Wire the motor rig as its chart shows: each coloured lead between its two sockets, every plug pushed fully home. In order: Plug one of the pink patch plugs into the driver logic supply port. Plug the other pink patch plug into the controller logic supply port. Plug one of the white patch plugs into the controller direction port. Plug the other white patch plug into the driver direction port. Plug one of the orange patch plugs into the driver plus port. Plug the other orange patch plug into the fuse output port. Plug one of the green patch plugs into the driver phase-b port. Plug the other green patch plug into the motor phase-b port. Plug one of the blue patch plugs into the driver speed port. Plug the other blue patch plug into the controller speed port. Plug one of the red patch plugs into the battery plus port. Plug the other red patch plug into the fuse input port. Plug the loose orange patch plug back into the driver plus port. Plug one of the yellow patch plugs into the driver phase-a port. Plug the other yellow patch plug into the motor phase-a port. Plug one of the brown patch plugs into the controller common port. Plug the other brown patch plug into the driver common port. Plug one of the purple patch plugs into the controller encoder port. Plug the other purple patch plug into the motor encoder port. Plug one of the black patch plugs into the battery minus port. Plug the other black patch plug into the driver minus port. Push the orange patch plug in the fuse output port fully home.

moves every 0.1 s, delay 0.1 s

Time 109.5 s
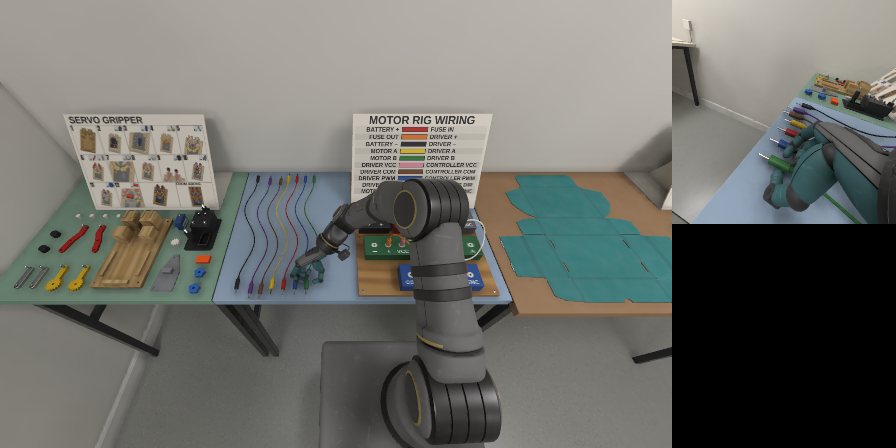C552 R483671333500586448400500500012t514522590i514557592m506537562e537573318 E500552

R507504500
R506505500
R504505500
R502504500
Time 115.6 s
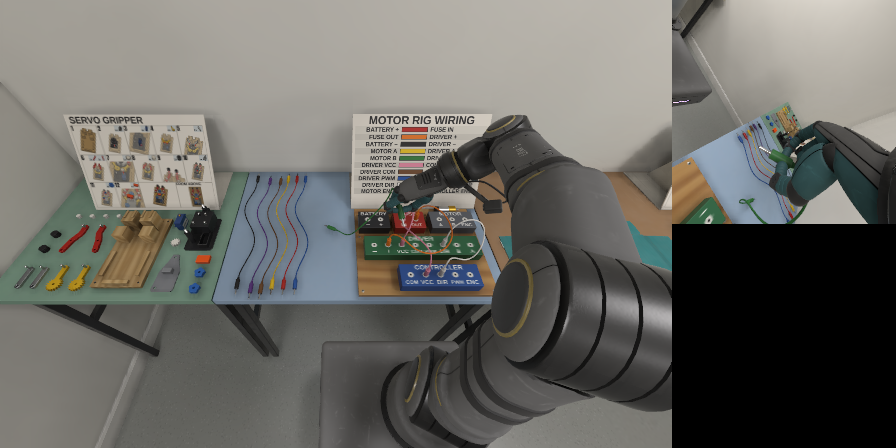C552 R535603341480595524403483483000t515533589i516551591m505537553e543542267 E500552

R554558518543495510500
R561553521543495510500
R568546524542496509500
R574537527541496509500
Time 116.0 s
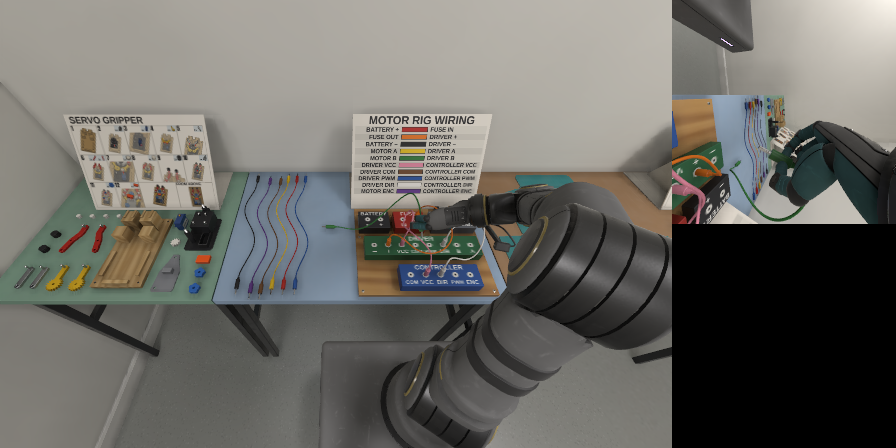C552 R555621349465568565407483468000t515533589i516551591m505537553e555546280 E500552

R578529529535497507500
R581524531528497506500e565554539
R574527529519498504500
R561536524
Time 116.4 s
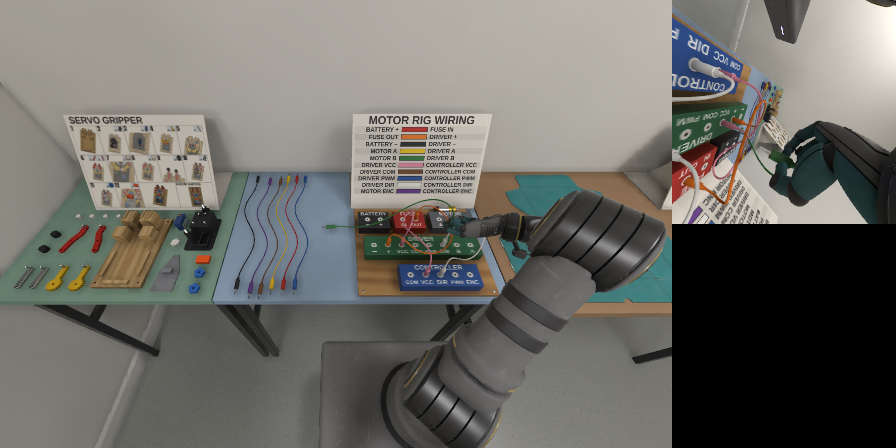C552 R575628358459543581409487460000t515533589i516551591m505537553e570556292 E500552

R542541516
R523539510
R510529505
R503517502
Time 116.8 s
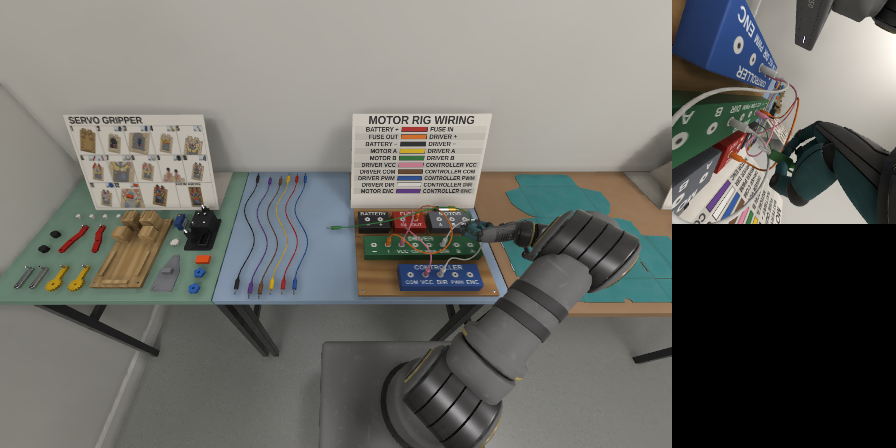C552 R589641363458537583410488459000t515533589i516551591m505537553e584575300 E500552

Rt503512494i501487493m500501500
Rt503508496i501491495m500501499
Rt502506498i499492496
hold
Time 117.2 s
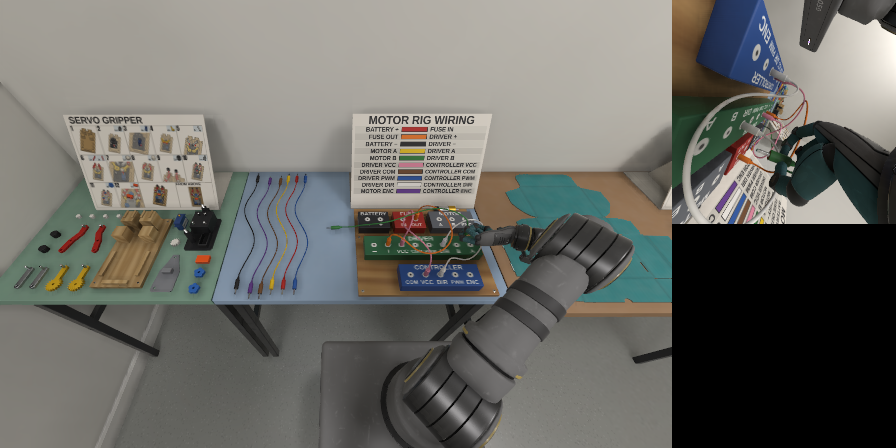C552 R589643363458537583409488459000t516533590i517551591m505538552e584576300 E500552

Rt502507497
Rt502508496i501493497m500500501
hold
R499500501501500500500
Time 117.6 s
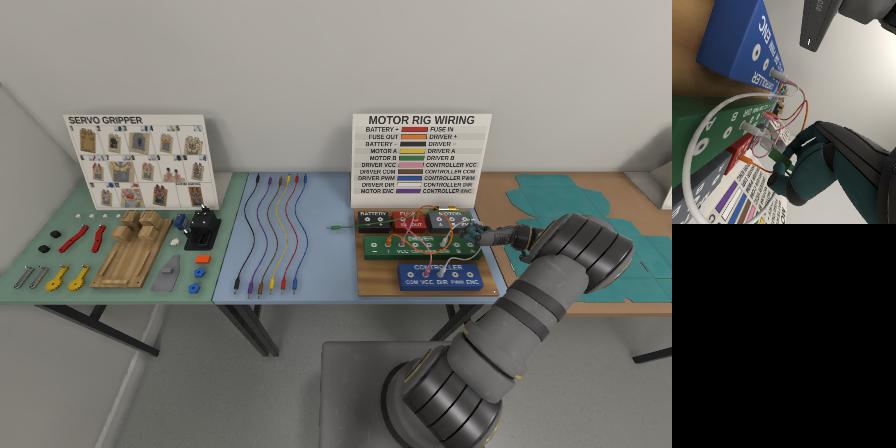C552 R589643363458537583409489459000t517532590i515551591m505538552e584576300 E500552

hold
hold
hold
hold
hold
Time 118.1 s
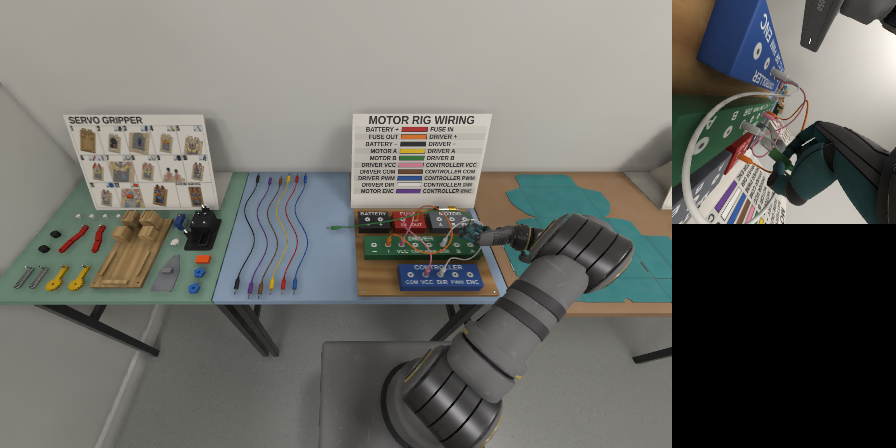C552 R589643363458536583409489459000t517532590i515551591m505538553e584576300 E500552

hold
hold
hold
hold
